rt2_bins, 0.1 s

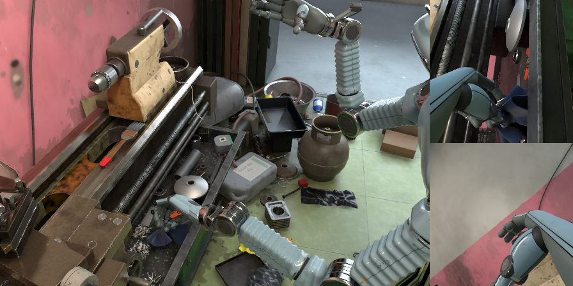R 580 -230 1085, 23 97 -6, 88 -19 44, 108, tips 16 23 126, 25 155 127, 7 155 127, -11 156 122, -28 156 103. L 776 119 579, 48 42 -77, -75 66 -11, 0, tips 15 -79 126, 23 -94 128, 7 -94 128, -11 -90 122, -27 -93 106. Camera 396 829 1455, 25 -76 -60, -95 -32 0

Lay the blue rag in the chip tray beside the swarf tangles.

0 128 128 128 128 128 128 0 128 128 128 128 128 128 128 128 128 128 128 128 128 128 128 128 128 121 128 130 128 255 128 128 128 128 128 128 128 128 128 128 128 128 128 128 128
